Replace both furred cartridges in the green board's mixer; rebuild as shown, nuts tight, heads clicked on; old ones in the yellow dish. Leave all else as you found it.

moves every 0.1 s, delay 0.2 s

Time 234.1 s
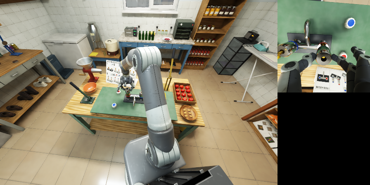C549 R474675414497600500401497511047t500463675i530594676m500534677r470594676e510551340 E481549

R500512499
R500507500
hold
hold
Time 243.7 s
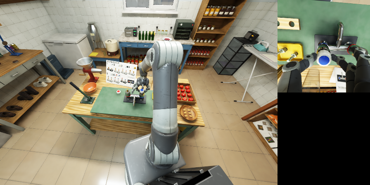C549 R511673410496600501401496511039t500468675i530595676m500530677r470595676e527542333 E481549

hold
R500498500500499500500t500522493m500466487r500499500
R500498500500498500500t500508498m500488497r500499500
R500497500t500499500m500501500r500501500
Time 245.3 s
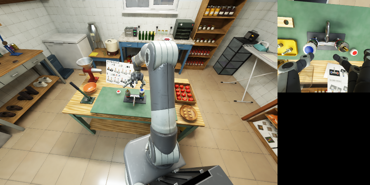C549 R493663416496600500401496511061t500456675i530623658m500541678r470621660e520544334 E481549

R455512515
R456514515r500505496
R456515515
R457518515
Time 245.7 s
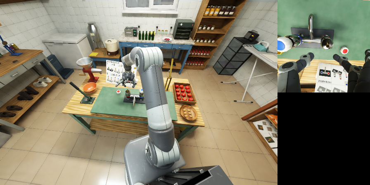C549 R473669423496600500401497511061t500456675i530624657m500541678r470621661e510553343 E481549

R458520515r500501499
R460524515
R462527513
R469531511
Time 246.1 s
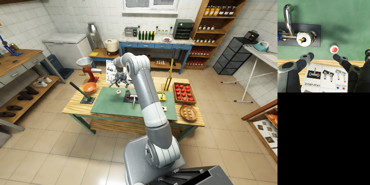C549 R454678430497600500401497511061t500456675i530624657m500541678r470625657e499568350 E481549

R477533508
R487528505
R496521503
R500512501
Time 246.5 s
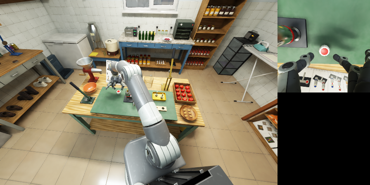C549 R443691433497600500401497511061t500456675i530624657m500541678r470625657e491582355 E481549

R501507500
R500503501
R500502500
hold
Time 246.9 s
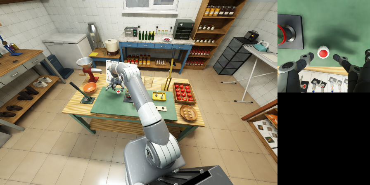C549 R443695434496600500401496510061t500456675i530624657m500541678r470625657e491584356 E481549

hold
hold
R501508500
R501516501
R500519501
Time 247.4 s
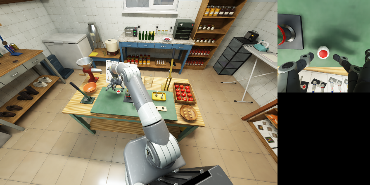C549 R443695434496600501401496510061t500456675i530624657m500541678r470625657e491585356 E481549

R500517500
R500511499
R500506500
hold
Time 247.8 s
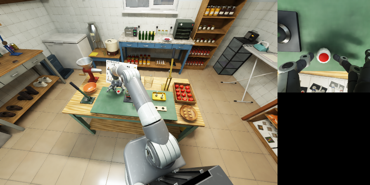C549 R443703434496600500401496511061t500456675i530624657m500541678r470625657e490589358 E481549

R500500500
hold
hold
Rt500504500m500496500
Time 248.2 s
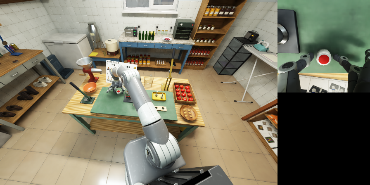C549 R443704434496600500401496510061t500456675i530624657m500541678r470625657e490589358 E481549

Rm500495500
Rt500505500
Rt500504500m500495500
Rt500504500m500495500
Rt500504500m500495500
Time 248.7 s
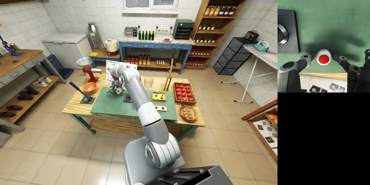C549 R443704434496600500401496510054t500460676i530624657m500537678r470625657e490589358 E481549

Rt500504500m500495500
Rt500504500m500495500
Rt500504500m500500501
Ri500499501m500494499r500499501
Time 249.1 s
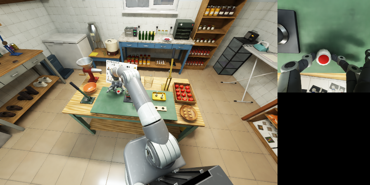C549 R443704434496600501401496510044t500465676i530624657m500532679r470625657e490589358 E481549

Rt500507498i500495504m500487496r500494505
Rt500510497i500493506m500481494r500493506
Ri500492506r500493506
R500496500t500512497i500492506m500482495r500492506
R500491500i500492506r500492506
R501484500i500492505r500492506
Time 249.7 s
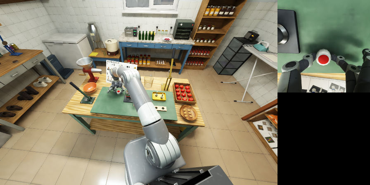C549 R443704434496600500401496511041t500465675i530617663m500530678r470618663e490589358 E481549

R502476499i500492505r500492505
R504465497i500492505r500493505
R508458494i500492504r500496503
R513456491i500492504r500496502
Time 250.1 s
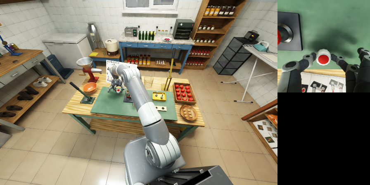C549 R444695433496600501401496510041t500465675i530608669m500530678r470608670e492582355 E481549

R518458488i500493504r500501499
R524462485
R529466482i500496503
R532470479
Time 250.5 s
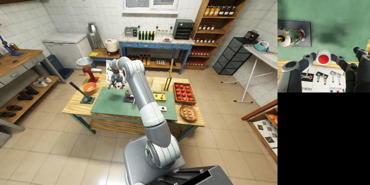C549 R450677429496600501401496510041t500465675i530599674m500530678r470601674e498565349 E481549

R534475478
R535480478
R532486479
R524495485
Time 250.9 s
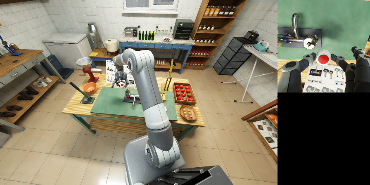C549 R464665420495600501401495510041t500465675i530596676m500530678r470602674e508550339 E481549

R516503490
R507506496
R502506499499500499500
hold
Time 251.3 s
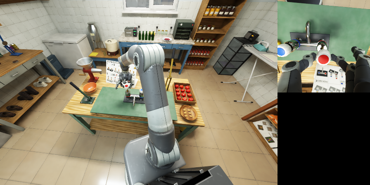C549 R473663414496600501401496510041t500465675i530596676m500530678r470602674e512546335 E481549

R500502500
hold
hold
hold
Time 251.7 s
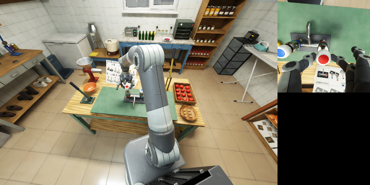C549 R473665414496600500401496510041t500465675i530596676m500530678r470602674e511546336 E481549

R500504500t500519495i500502499m500471490r500507495
R500509500t500529490m500458481
R500514501t500530489i500500499m500457480r500507496
R500516501i500499500m500457480r500506496
R501518500
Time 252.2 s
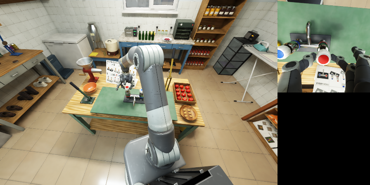C549 R473667414496600500401496510040t500466675i530597676m500529677r470603674e511548337 E481549

R501517500i500499501
R500513500
R500514499
hold
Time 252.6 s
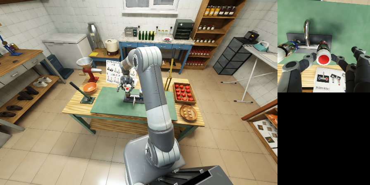C549 R473673415496600501401496510039t500467675i530596676m500530677r470604673e510550340 E481549

hold
R500508499
R500503499
R500499499
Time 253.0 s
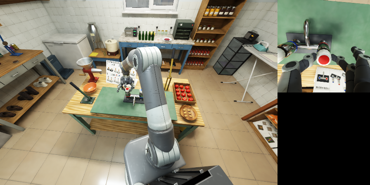C549 R473673415496600501401496510039t500467675i530595676m500530677r470604673e510550340 E481549

R500497499
R500497499
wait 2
R500497499500499500500t500515496m500476493r500502499
R500497499500498500500t500500499m500499500r500501500
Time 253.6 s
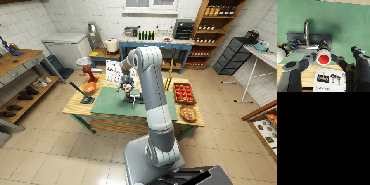C549 R474673414496600500401496511039t500467675i530595676m500530677r470604673e511549339 E481549

Rt500499500m500501500
R500495499t500498500m500502500
R500486500500501500500t500497500m500503500r500499501
R500477500t500492500i500508496m500508499r500506497
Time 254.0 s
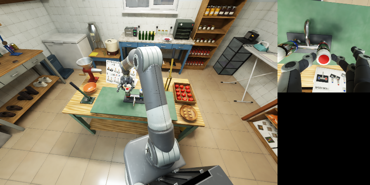C549 R473672414496600500400496509045t500465675i530595676m500533678r470604673e511549338 E481549

R502468499500501500500t500482500i500517491m500516499r500513491
R504464496t500486501i500519489m500514500r500510493
R509462492t500491500i500516489r500513490
R514462487t500497500i500512491r500509492
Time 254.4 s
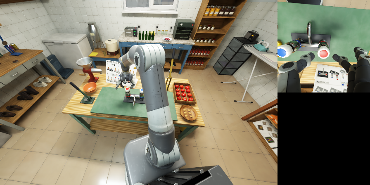C549 R474659413496600501401496510070t500452675i530609669m500545678r470613667e513544333 E481549

R518464483i500511491m500501500r500509493
R521468481
R519471483
R514474487r500505496
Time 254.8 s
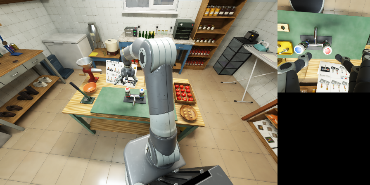C549 R482643407496600501401496510076t500449676i530623659m500548678r470620661e518535321 E481549

R508481493i500501499
R504487497
R501493499
hold
